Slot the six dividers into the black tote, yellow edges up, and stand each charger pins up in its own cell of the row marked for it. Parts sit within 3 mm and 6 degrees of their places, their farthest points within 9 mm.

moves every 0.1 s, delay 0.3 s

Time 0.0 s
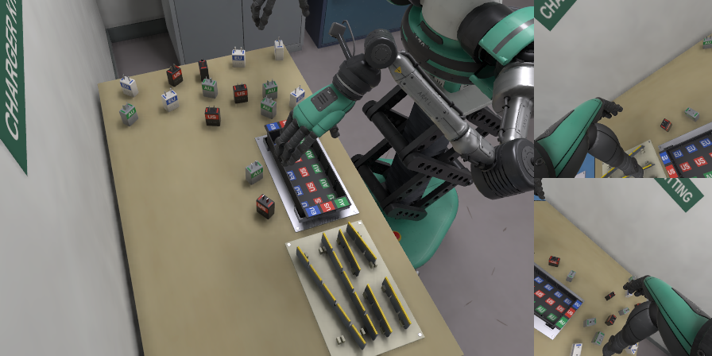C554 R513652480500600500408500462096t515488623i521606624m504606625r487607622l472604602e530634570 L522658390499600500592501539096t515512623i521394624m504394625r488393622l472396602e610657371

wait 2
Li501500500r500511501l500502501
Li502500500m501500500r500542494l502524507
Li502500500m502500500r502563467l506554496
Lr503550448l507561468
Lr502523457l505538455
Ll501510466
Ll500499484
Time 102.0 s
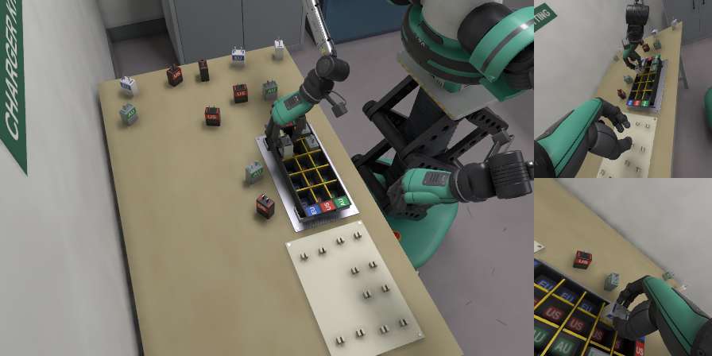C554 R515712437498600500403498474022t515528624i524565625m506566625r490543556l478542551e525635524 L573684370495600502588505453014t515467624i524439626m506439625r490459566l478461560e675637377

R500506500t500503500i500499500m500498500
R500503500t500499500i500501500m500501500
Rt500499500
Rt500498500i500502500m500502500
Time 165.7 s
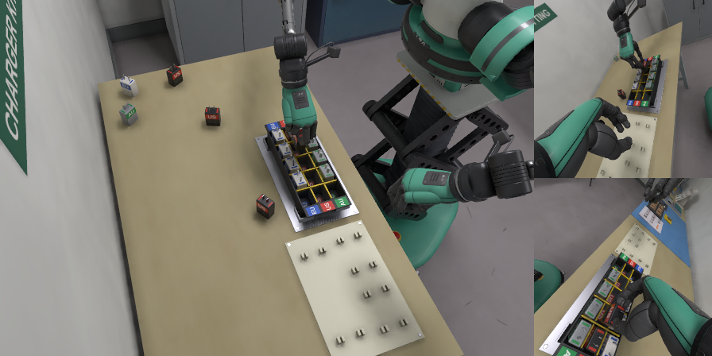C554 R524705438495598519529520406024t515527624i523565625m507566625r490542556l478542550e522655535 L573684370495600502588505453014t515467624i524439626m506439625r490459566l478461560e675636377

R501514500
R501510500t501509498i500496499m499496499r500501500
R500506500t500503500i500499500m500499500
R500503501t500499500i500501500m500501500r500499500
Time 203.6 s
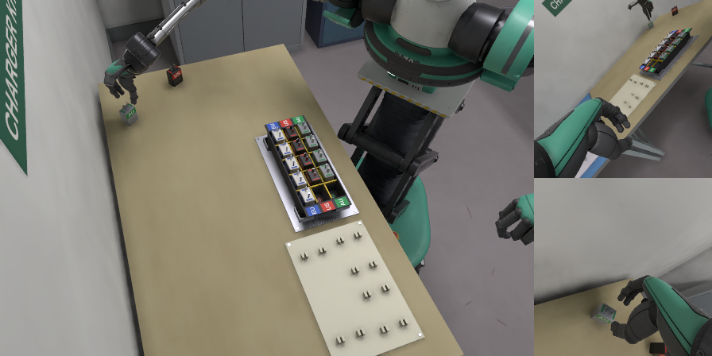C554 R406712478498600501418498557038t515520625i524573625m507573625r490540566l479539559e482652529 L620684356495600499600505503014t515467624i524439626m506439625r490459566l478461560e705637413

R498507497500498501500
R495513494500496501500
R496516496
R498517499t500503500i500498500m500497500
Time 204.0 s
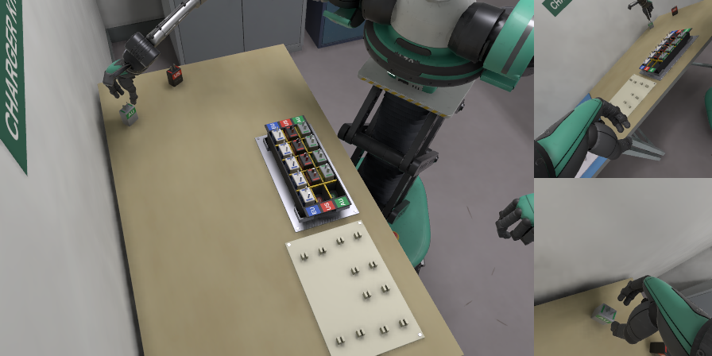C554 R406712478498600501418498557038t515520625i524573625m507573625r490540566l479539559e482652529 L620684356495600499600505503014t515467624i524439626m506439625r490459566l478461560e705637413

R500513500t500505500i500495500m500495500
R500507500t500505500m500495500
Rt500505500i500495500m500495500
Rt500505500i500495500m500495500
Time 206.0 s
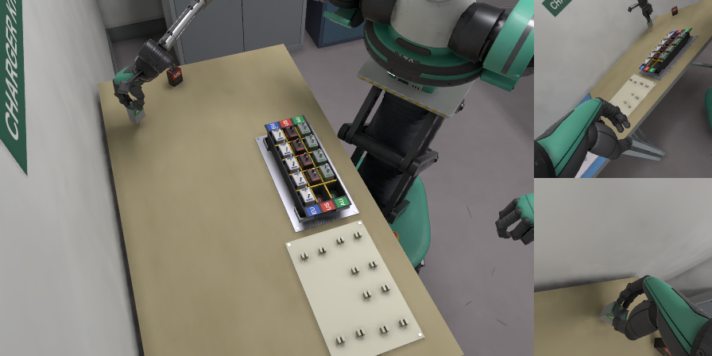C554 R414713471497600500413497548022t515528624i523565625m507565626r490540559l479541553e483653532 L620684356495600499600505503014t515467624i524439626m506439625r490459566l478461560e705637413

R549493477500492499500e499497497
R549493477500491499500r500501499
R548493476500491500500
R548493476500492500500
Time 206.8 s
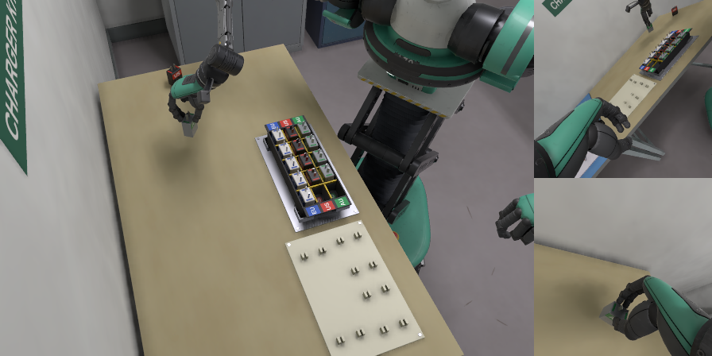C554 R454705451496600500403496526022t515528624i524565625m507565626r490542556l478542551e483651531 L620684356495600499600505503014t515467624i524439626m506439625r490459566l478461560e705637413

R547493477500491499500e498495472
R548494477500492500500e499498467
R547492477500492500500e501497464
R547493477500492499500e503495463
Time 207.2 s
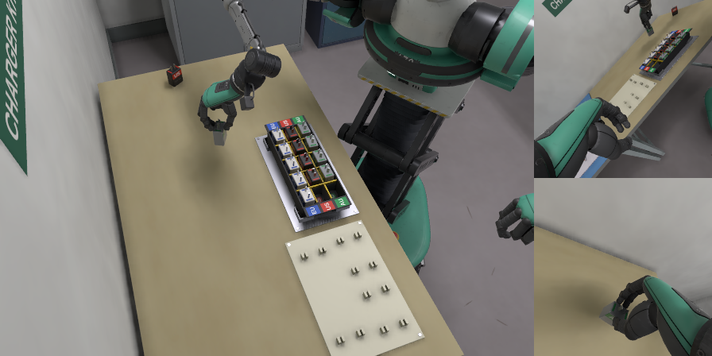C554 R475702441497600499401497513022t515528624i524565625m507565626r490542556l478542551e481649521 L620683356495600499600505503014t515467624i524439626m506439625r490459566l478461560e705636413

R548493478500492499500e506486461
R548492477500492500500e510474459
R547493477500491500500e515467459
R547493477500491499500e520466460
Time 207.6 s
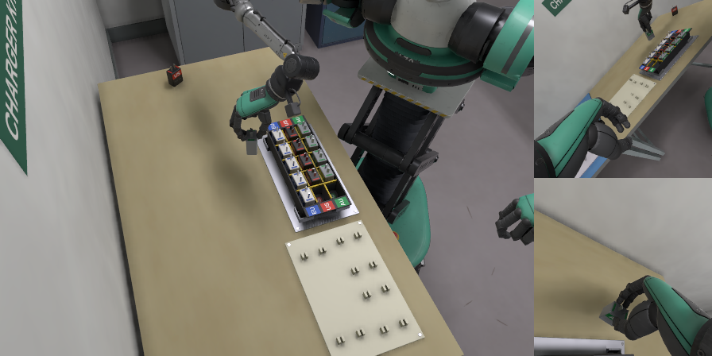C554 R496699431497600499400497501022t515528624i524565625m507565626r490542556l478542551e481648506 L620684356495600499600505503014t515467624i524439626m506439625r490459566l478461560e705637413

R547495477500492499500e525467460
R547496477500492500500e526478460
R546499478500492500500e525491462
R544505479500492499500e524500466
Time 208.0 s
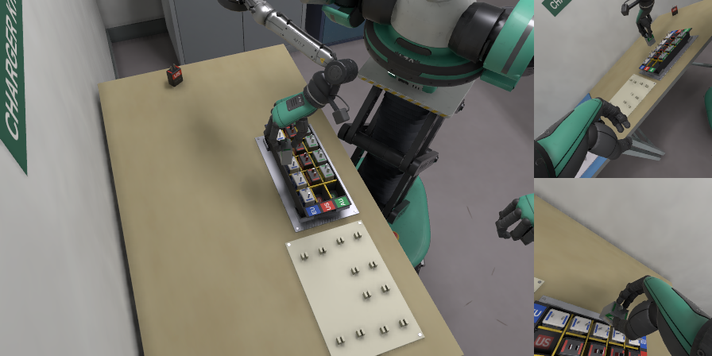C554 R514697422497600498401496490022t515528624i524565625m507565626r490542556l478542551e488635488 L620684356495600499600505503014t515467624i524439626m506439625r490459566l478461560e705637413

R535508482499492499500
R526513487499492500500
R516515493500493500500
R507514498500496499500
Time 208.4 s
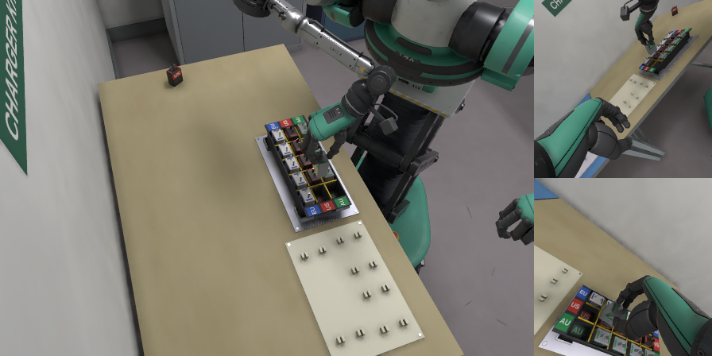C554 R534696412497600499403496478022t515528624i524565625m507565626r490542556l478542551e499629471 L620684356495600499600505503014t515467624i524439626m506439625r490459566l478461560e705637413

R502508500499498499500
R500503500
R500500500
hold
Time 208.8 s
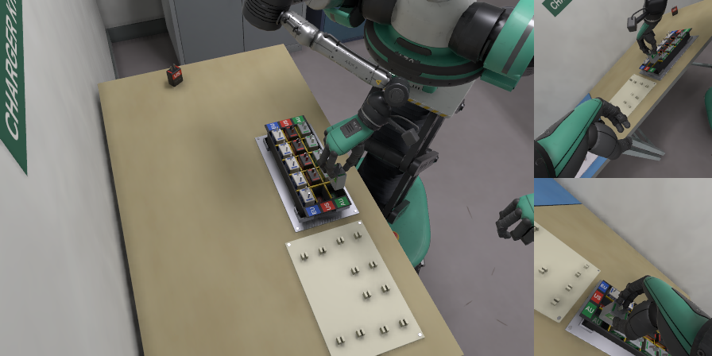C554 R544702407497600498405496468022t515528624i524565625m507565626r490542556l478542551e504632465 L620684356495600499600505503014t515467624i524439626m506439625r490459566l478461560e705637413

hold
hold
R498505500501500501500
R497512500502501502500
R499518500
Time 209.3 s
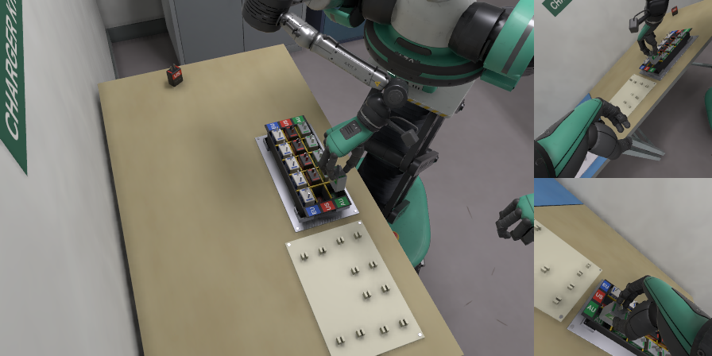C554 R545704407498600497406497467022t515528624i524565625m507565626r490542556l478542551e503633465 L620684356495600499600505503014t515467624i524439626m506439625r490459566l478461560e705637413

R500521500
R500521500
R501518500e502507496
R501514500e503505496
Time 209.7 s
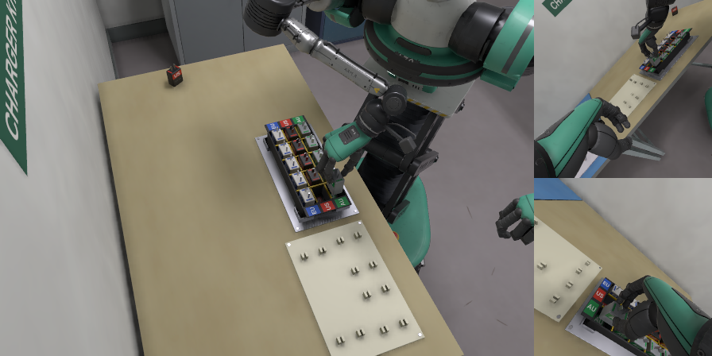C554 R544708407496600499405496468022t515528624i524565625m507565626r490542556l478542551e504635463 L620684356495600499600505503014t515467624i524439626m506439625r490459566l478461560e705637413

R501510500t501508498i499496499m499495498e501503498
R501506500t500503499i500499499m500498499
R500503500t500499500i500501500m500501500
Rt500499500m500502500
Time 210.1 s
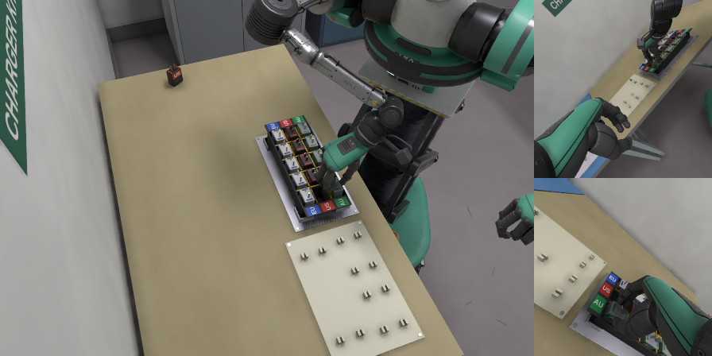C554 R544716406496600499406496468022t515528624i524565625m507565626r490542556l478542551e505639461 L620684356495600499600505503014t515467624i524439626m506439625r490459566l478461560e705637413

Rt500499500i500502500m500502500
Rt500498500i500503500m500502500
Rt500495500i500505500m500505500r500499501l500499501
Ri500503500r500497503
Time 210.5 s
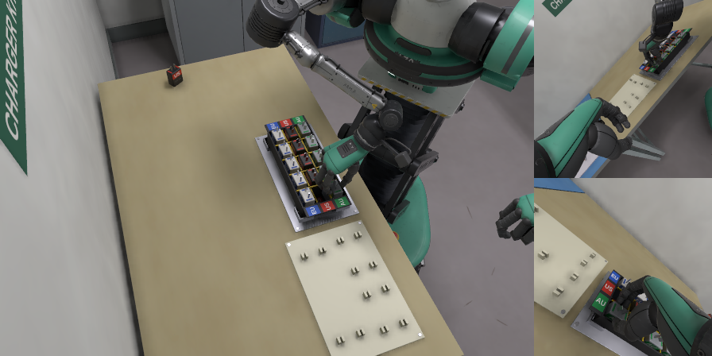C554 R544718406496600499405496468025t515527624i524566625m507566626r490542556l478542551e506640461 L620684356495600499600505503014t515467624i524439626m506439625r490459566l478461560e705637413

Rt500497500r500499506l501498505
R500496501r500499505l500499504
R500479500l501499506
R498461501501500499500t500498500i500503500m500502500r500500502
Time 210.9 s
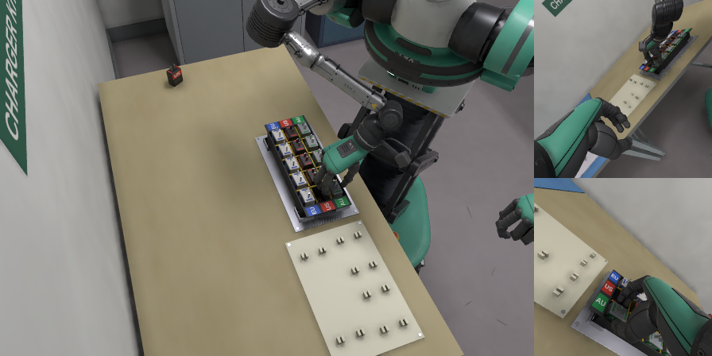C554 R544718406496600499405496468033t515523624i524571625m507571626r490541557l478541551e505640461 L620684356495600499600505503014t515467624i524439626m506439625r490459566l478461560e705637413

R490458509502498496500t500497500i500504500m500503500r500500502l501499503
R480466519503496493500r500500502e473481537
R469482529503495492500r500500502l500500501
R462496535503494492500r500500502
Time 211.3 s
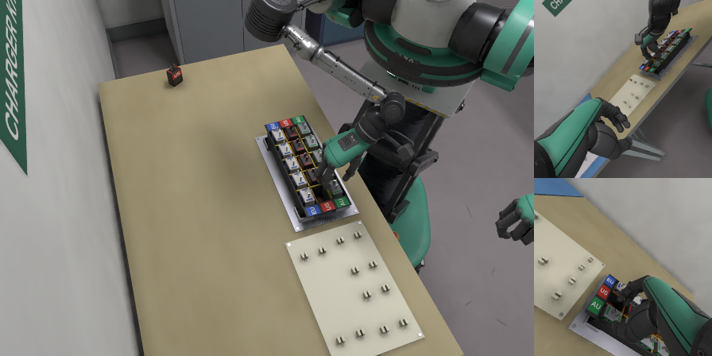C554 R544710407496600499405496468035t515522624i524571625m507572626r490540563l479539558e504636463 L620684356495600499600505503014t515467624i524439626m506439625r490459566l478461560e705637413

R459503538503493493500
R459504538503493494500e474508568
R460504538503493496500e481509570
R460503538502493496500e489513571
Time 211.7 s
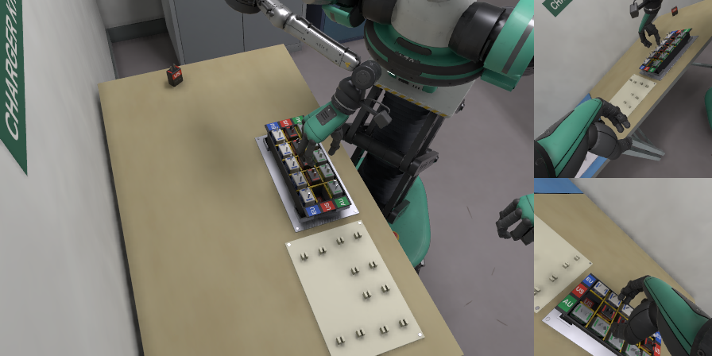C554 R532701418507600504408508461041t515519624i524575625m507575626r490540565l479539559e491632484 L620684356495600499600505503014t515467624i524439626m506439625r490459566l478461560e705637413

R460503538502494496500
R459503538502494497500
R459503538502493498500
R460503538501493498500
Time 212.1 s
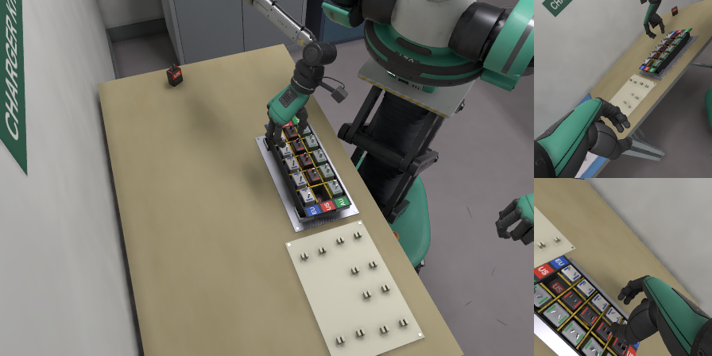C554 R515703435514599508414516451041t515519624i524575625m507575626r490540566l479539559e482637514 L620684356495600499600505503014t515467624i524439626m506439625r490459566l478461560e705637413

R460504538501493499500
R459504538501493500500
R459503538501494500500
R459503538501494500500e528521534
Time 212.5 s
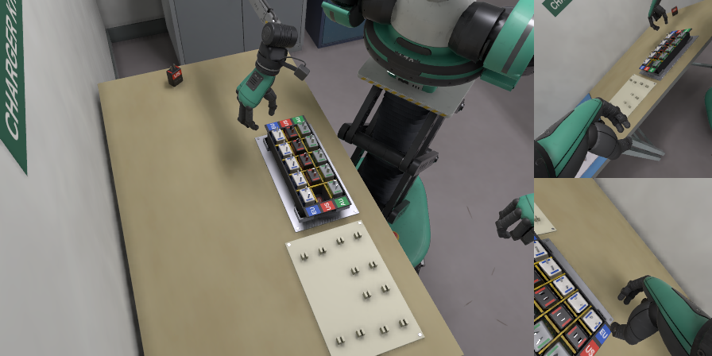C554 R497704452518598512420521444041t515519624i524575625m507575626r490540566l479539559e487647544 L620684356495600499600505503014t515467624i524439626m506439625r490459566l478461560e705637413

R460503538501493500500
R460504538500493500500
R459504539500493501500
R459503539500493501500e518510514
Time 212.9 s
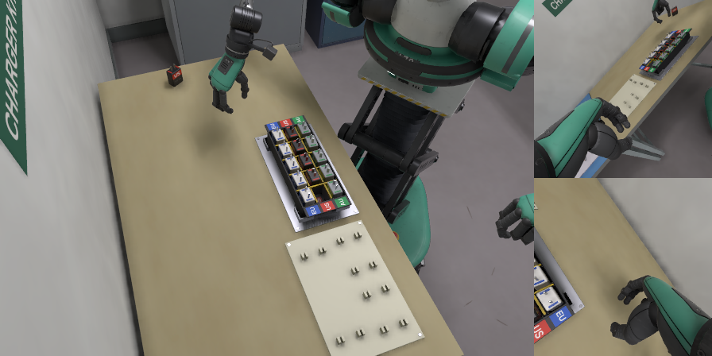C554 R480706469517597515426523437041t515519624i524575625m507575626r490540566l479539559e499656563 L620684356495600499600505503014t515467624i524439626m506439625r490459566l478461560e705637413

R460503538500493501500e514510510
R460504538500493501500e510506507
R460504539499493501500e506503504
R460503538499493501500e502502501
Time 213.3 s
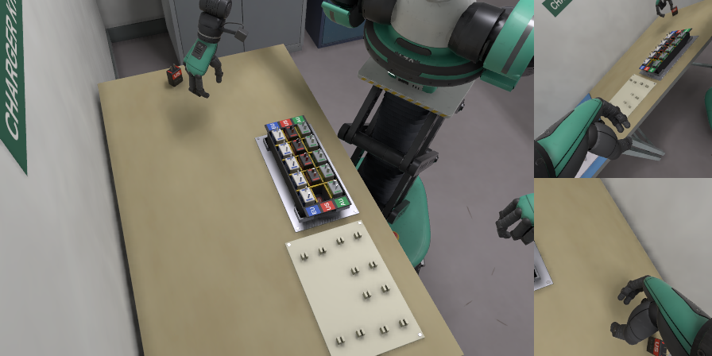C554 R462707486516597516433523429041t515519624i524575625m507575626r490540566l479539559e509661571 L620684356495600499600505503014t515467624i524439626m506439625r490459566l478461560e705637413

R460504538500493501500e498502498
R462503536500493502500e495500496
R468503531500495501500e493498495
R475502524501497500500
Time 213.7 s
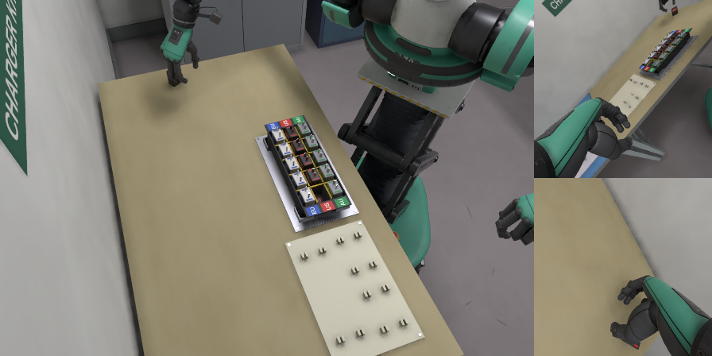C554 R447709500514598516440521423041t515519624i524575625m507575626r490540566l479539559e511663573 L620684356495600499600505503014t515467624i524439626m506439625r490459566l478461560e705637413

R486500513
R495500504
R500499500500500501500
hold
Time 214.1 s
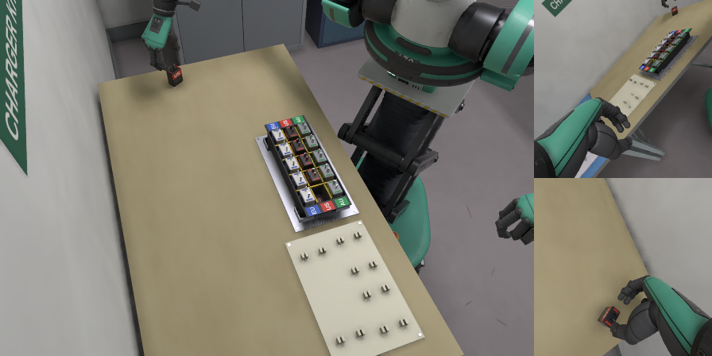C554 R431710516512598517447521418041t515519624i524575625m507575626r490540566l479539559e508663571 L620684356495600499600505503014t515467624i524439626m506439625r490459566l478461560e705637413

hold
R501502499500504500500
R502504498500508500500
R502508498500510500500
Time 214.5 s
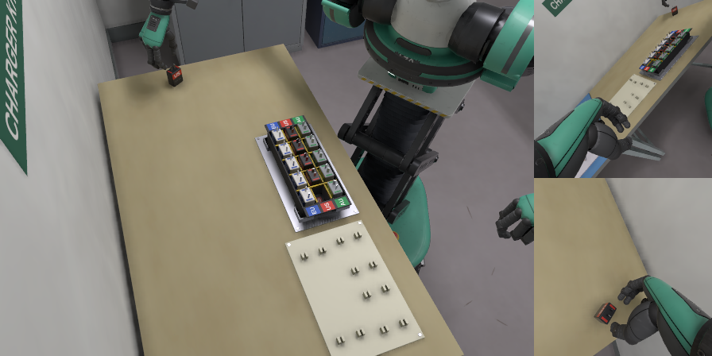C554 R430710517512598517447521418041t515519624i524575625m507575626r490540566l479539559e508662570 L620684356495600499600505503014t515467624i524439626m506439625r490459566l478461560e705637413

R502511498500509500500
R502515500501505500500
R501516500500502500500t500503500i500497500m500496500
R500513500t500505500i500495500m500494500
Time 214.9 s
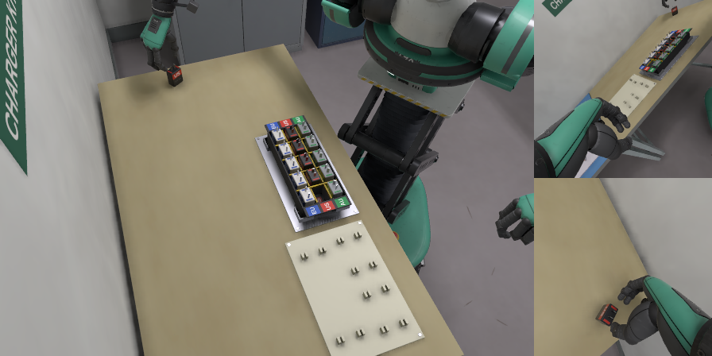C554 R430711516513598516441521422041t515519624i524575625m507575626r490540566l479539559e509663571 L620684356495600499600505503014t515467624i524439626m506439625r490459566l478461560e705637413

R500508500500500500500t500505500m500494500
Rt500505500i500495500m500494500
Rt500504500i500495500m500494500
Rt500504500i500495500m500494499
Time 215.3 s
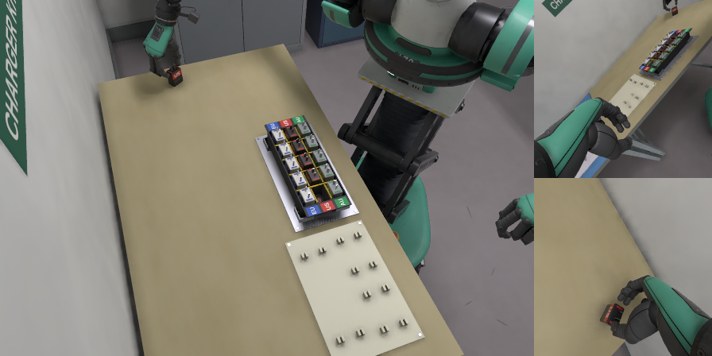C554 R431718516514598516436521426035t515521624i524572625m507571626r490540566l479539559e510663572 L620684356495600499600505503014t515467624i524439626m506439625r490459566l478461560e705637413

Rt500499500i500495500m500499499
Ri500495500
Rt500506499i499499500m499497499
Rt501512498i499499499m499494499r500501498l500500498
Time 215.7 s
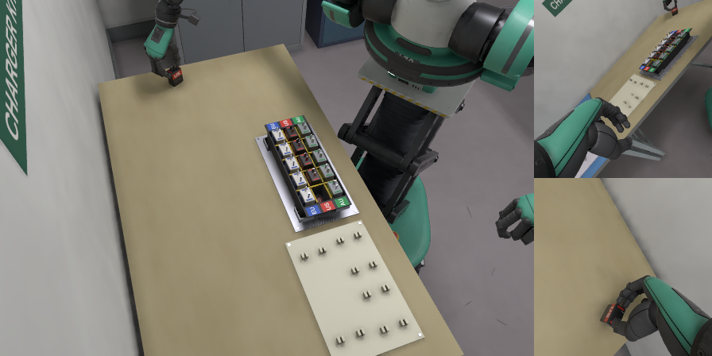C554 R431719516514598516436521426026t515525625i524566625m507566626r490540566l479539559e509662572 L620684356495600499600505503014t515467624i524439626m506439625r490459566l478461560e705637413

Rt501516496i499497498m500493498r500500497
R501499500t501514497r500500497l501500497
R505493496500499500500i499494499m500493498r500500497
R510486489500497500500t500512497m499492497r500500497l501501498e502502501
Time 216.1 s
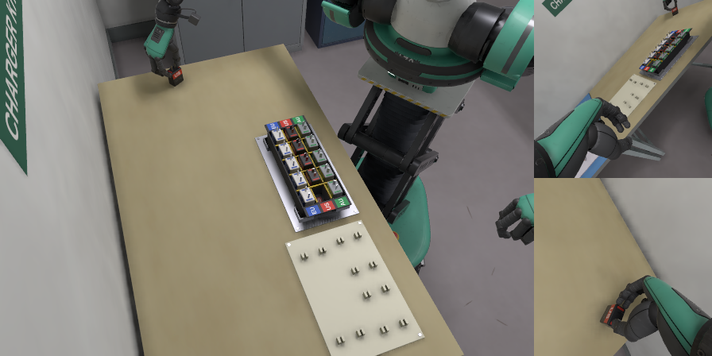C554 R431719516514598516436521426026t515524625i524565626m506565625r490540566l479539559e509662572 L620684356495600499600505503014t515467624i524439626m506439625r490459566l478461560e705637413

R520484478500494500500r500500497l500500498e502503501
R530485468500492500500e502502501
R535487463500491500500r500501497l500500498
R536488461500491499500
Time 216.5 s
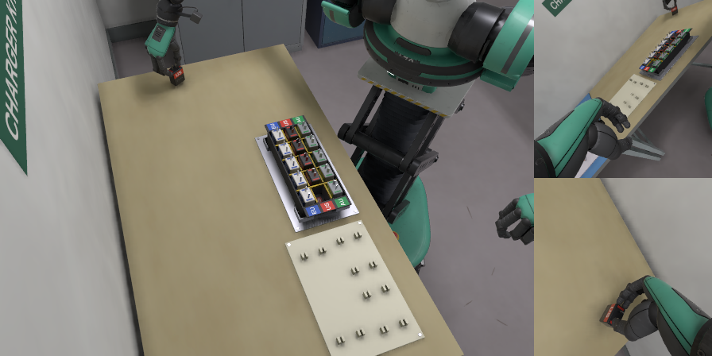C554 R433716514513598516437521425024t516526625i523565626m506565626r490540562l479540556e510663572 L620684356495600499600505503014t515467624i524439626m506439625r490459566l478461560e705637413

R537490461500491499500r500501498l500501498e495497497
R537489461499491499500e493498495
R536489461499491499500r499501498l500501498e490498492
R536489461500491500500
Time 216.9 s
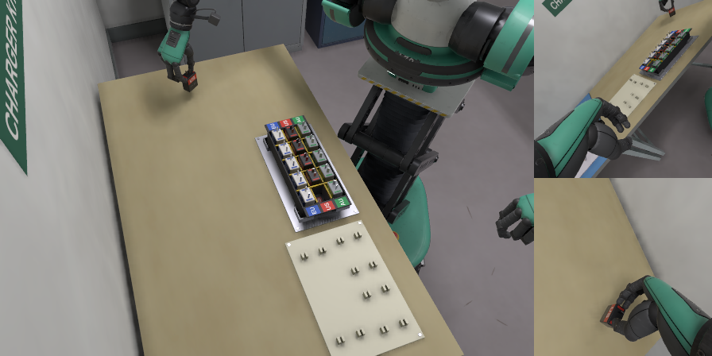C554 R445711501511598518446521419024t516526625i523565626m506564625r490541559l479540554e510662572 L620684356495600499600505503014t515467624i524439626m506439625r490459566l478461560e705636413

R537490461500491500500
R537491462499491499500t499513497r500502499l500501499
R536490462499491499500
R536490462500491499500
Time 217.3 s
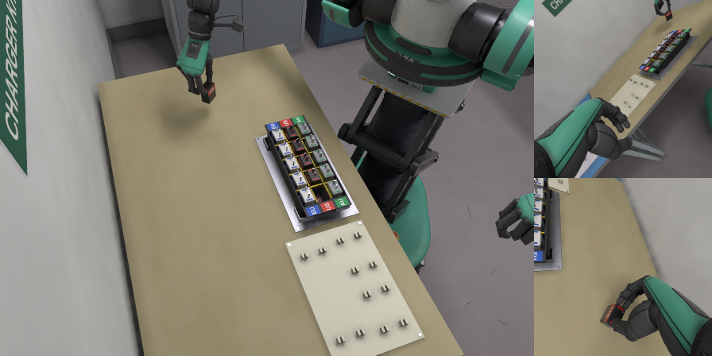C554 R462706482508598519459521411024t516526625i523565626m506564625r490542556l478541551e506661569 L620684356495600499600505503014t515467624i524439626m506439625r490459566l478461560e705637413

R537490461500491499500
R537490461499491500500
R537490462499491500500
R536490462499491500500
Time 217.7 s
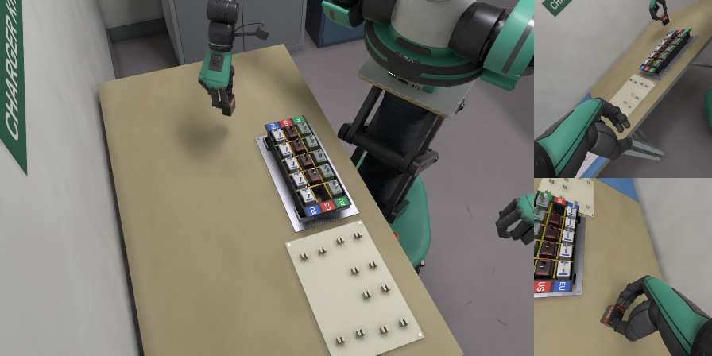C554 R478702465506598520471521407024t515526625i523565626m506564625r490543556l478542550e497655561 L620684356495600499600505503014t515467624i524439626m506439625r490459566l478461560e705637413

R536490462500491499500e483477459 Le500500500
R536490462500491499500e486474455
R535489461499491500500
R536490461499491500500
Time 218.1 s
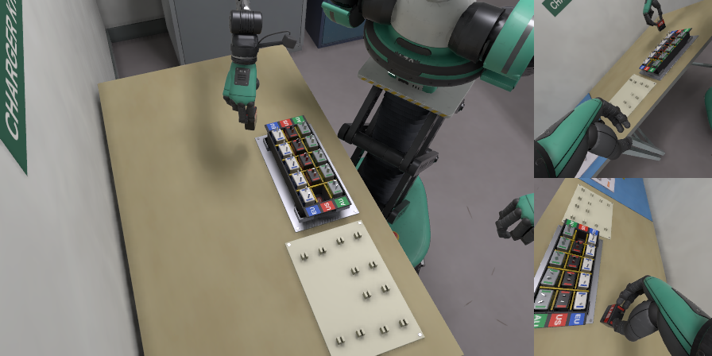C554 R492698450504598521483521404024t515526625i523565626m506564625r490543555l478542550e488648546 L620684356495600499600505503014t515467624i524439626m506439625r490459566l478461560e705637413

R536491462499491500500
R537492462499491500500e501483450
R536494461499491500500e505483450
R536497461500491500500
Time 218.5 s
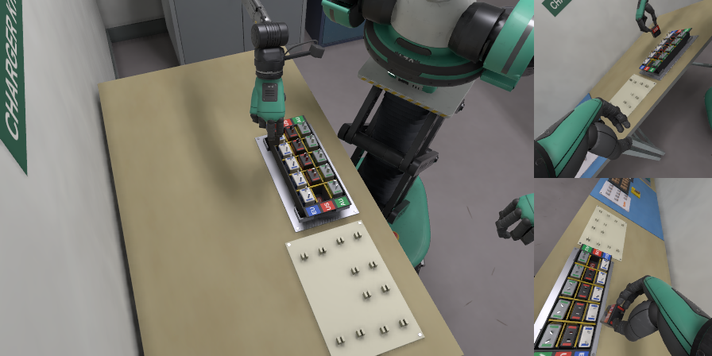C554 R507694433501598521496521402024t515526625i523565626m506564625r490543555l478542550e483637526 L620684356495600499600505503014t515467624i524439626m506439625r490459566l478461560e705637413

R535504463500491499500
R532511466499491499500
R523518475499491500500
R514521485499491500500e506507479
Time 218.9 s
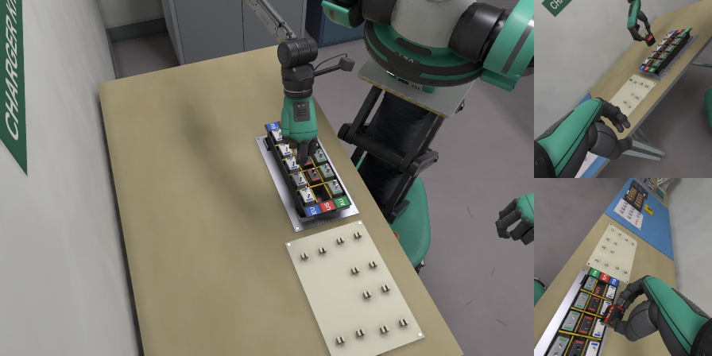C554 R525691414497598521512521403024t515526625i523565626m506564625r490543555l478542550e485631503 L620684356495600499600505503014t515467624i524439626m506439625r490459566l478461560e705637413

R507520493499493500500
R503516498499496500500
R501509500
R500503500
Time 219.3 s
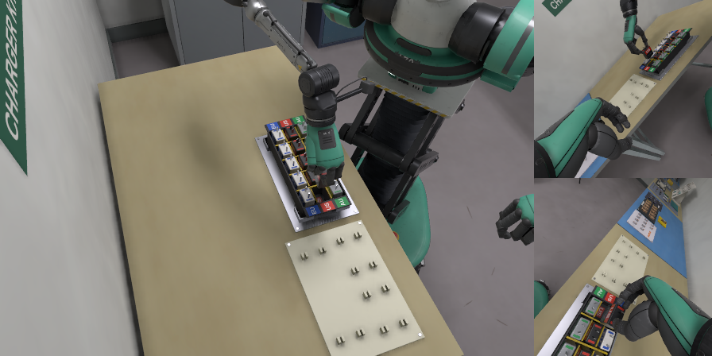C554 R536698402495598521525521406024t515526625i523565626m506564625r490543555l478542550e489633488 L620684356495600499600505503014t515467624i524439626m506439625r490459566l478461560e705637413

hold
hold
hold
hold
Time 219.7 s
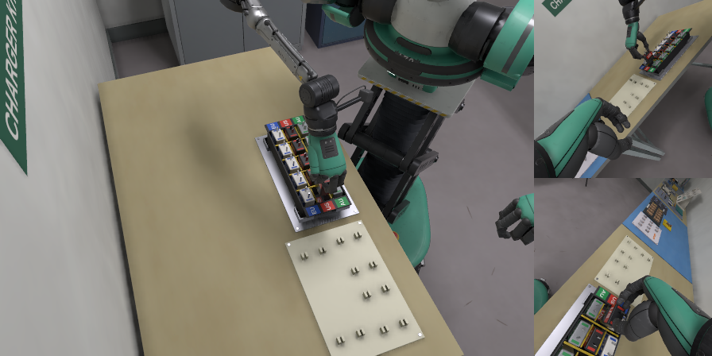C554 R537702401494598520528521406024t515526625i523565626m506564625r490543555l478542550e489635486 L620684356495600499600505503014t515467624i524439626m506439625r490459566l478461560e705636413

R499504501499498499500
R498511502498497499500
R498518502
R499521501499499500500
R500521500
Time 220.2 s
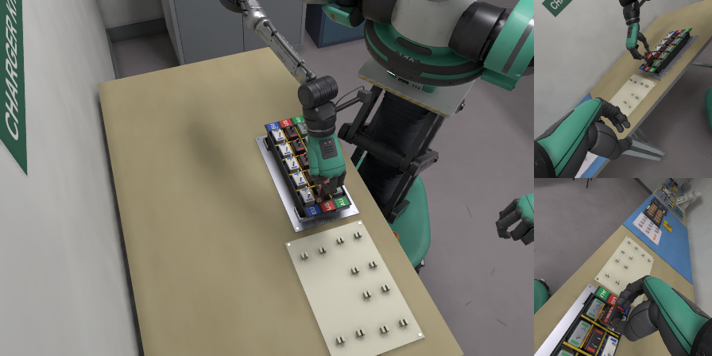C554 R537703401495598519529520407024t515526625i523565626m506564625r490543555l478542550e488635487 L620684356495600499600505503014t515467624i524439626m506439625r490459566l478461560e705636413

R501519499e500505497
R501514499
R500510500t500509498i500496499m500494498
R500505500t500503499i500499499m500498499
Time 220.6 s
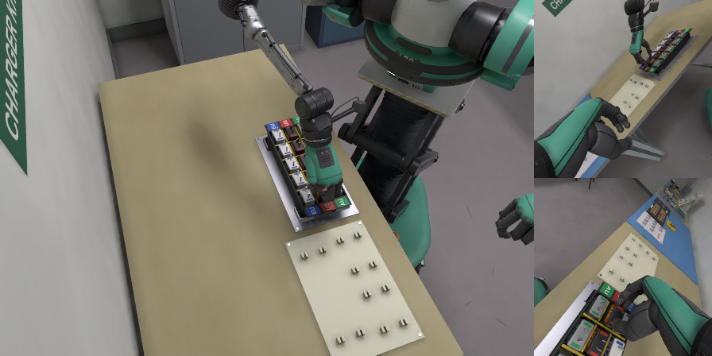C554 R536713402495598518532518407024t515526625i523565626m506564625r490543555l478542550e488640486 L620684356495600499600505503014t515467624i524439626m506439625r490459566l478461560e705636413

R500503501t500499500i500501500m500501500
Rt500499500i500502500
R500500500t500499500i500502500m500502500
Rt500498500i500503500m500502500
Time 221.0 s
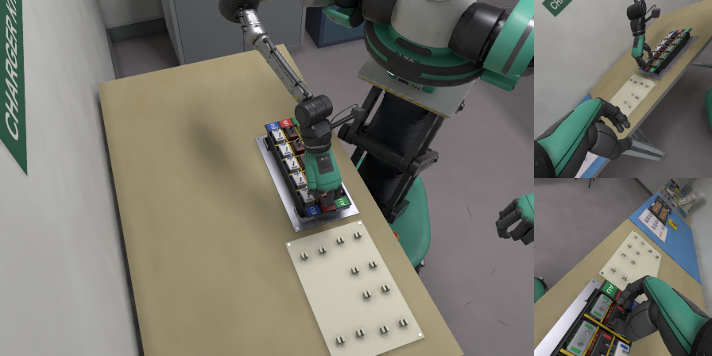C554 R536717401494598517532518407025t515525625i523565625m506565626r490543555l478542550e488641485 L620684356495600499600505503014t515467624i524439626m506439625r490459566l478461560e705637413

Rt500495500i500506500m500507500r500499501l500499501
Rt500496500i500506500r500499502l501497503
Rt500498500i500504500r500498506l500499504
R500498500r500499504l501498504
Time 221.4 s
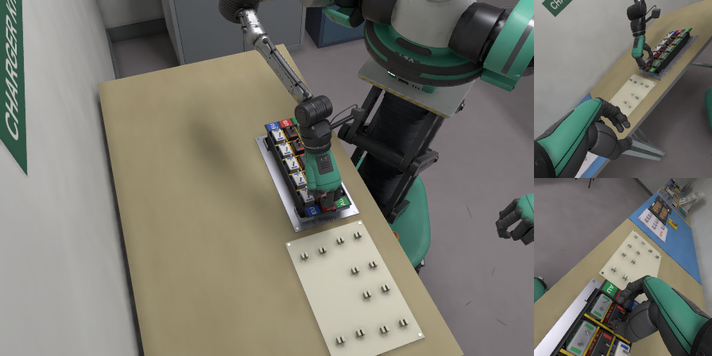C554 R536717401494598517531518407030t515523625i523568625m506567626r490543556l478542550e488641485 L620684356495600499600505503014t515467624i524439626m506439625r490459566l478461560e705637413

R500488500r500499506l501499505
R499476503499500499500t500499500i500502500m500502500r500499505
R496466514495500498500t500493500i500507500m500507500l500501503
R491461526491500497500t501488500i500512500m500513500l500500502e486490547
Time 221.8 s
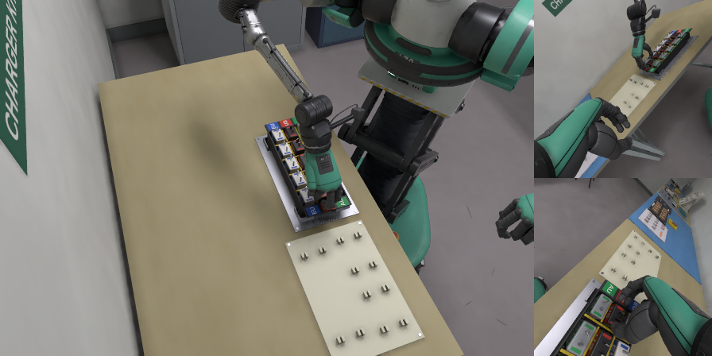C554 R536716401494598518531518407038t514520625i523573625m506573626r490541561l478539555e488641485 L620684356495600499600505503014t515467624i524439626m506439625r490459566l478461560e705637413

R487461536488500496500t501484500i500516500m500516500r500500501e487492561
R487463539488500495500t500482500i500517500m500517500e490500567
R488467536491500496500t500482499i500517499m500517499
R490476529495500498500t500485498i500512499m500515499
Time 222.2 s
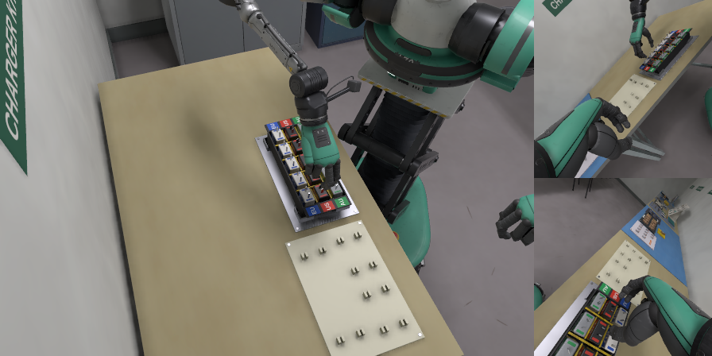C554 R535704407497599510532511406051t515514625i524580626m506580626r490540565l478539559e484638496 L620684356495600499600505503014t515467624i524439626m506439625r490459566l478461560e705637413

R494486515
R498495505i500505499
R500499500
Rt500499500
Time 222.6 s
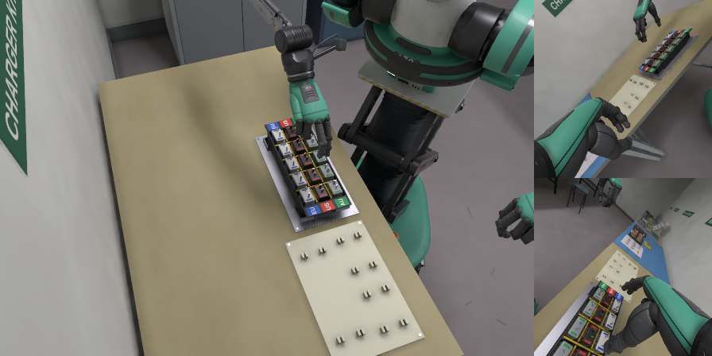C554 R530690421502600495532495405095t515492624i524601625m506602625r490540566l479539559e482639522 L620684356495600499600505503014t515467624i524439626m506439625r490459566l478461560e705637413

hold
hold
hold
hold
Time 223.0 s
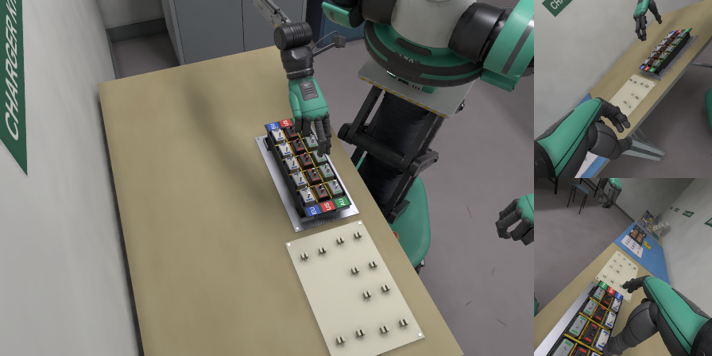C554 R529689422502600496532495405096t515488623i524606624m506606625r490540566l479539559e482639524 L620684356495600499600505503014t515467624i524439626m506439625r490459566l478461560e705637413

hold
hold
hold
hold
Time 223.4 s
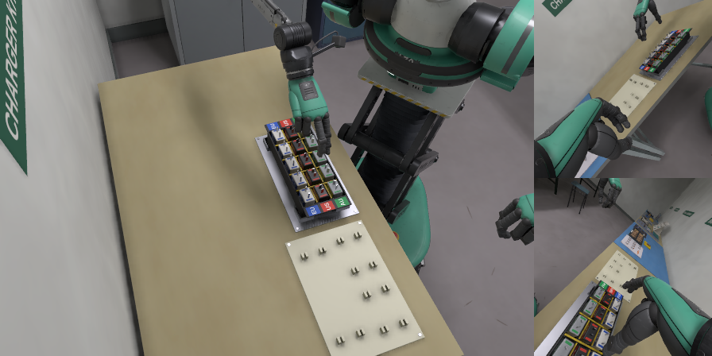C554 R529689422502600496532496405096t515488623i524606624m506606625r490540566l479539559e482639524 L620684356495600499600505503014t515467624i524439626m506439625r490459566l478461560e705637413

hold
hold
hold
hold
